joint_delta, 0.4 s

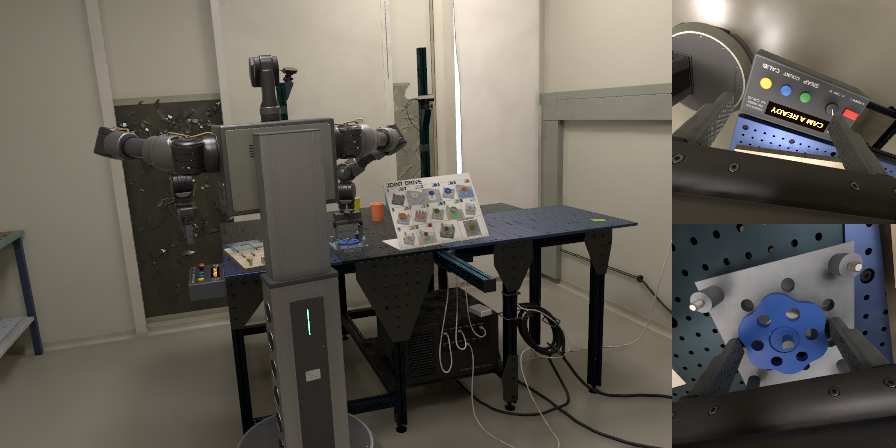R joints 89 53 -122 109 -58 -11 -29, 430 -383 39, 0 1 -100, 14 99 1, 93. L joints 102 40 -117 128 -69 -5 85, 413 265 148, 0 0 -100, 100 0 0, 102. Torso joints 785. Base. Camera -1632 426 574, 92 -34 -20, -36 -93 -7

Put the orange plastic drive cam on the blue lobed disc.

R518506506516481508514505 L500500500501500500501500 B500500500
